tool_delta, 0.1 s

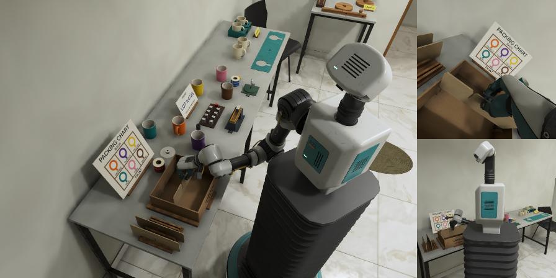R -92 1096 793, -6 100 2, -94 -6 33, 0, tips 15 41 124, 23 54 125, 6 54 125, -10 43 56, -22 41 51. Base. Camera 1227, 1 73 68, 100 -1 0

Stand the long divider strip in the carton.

R500499506t502520492i499491496m499490495r500500500l501499501 B500500500
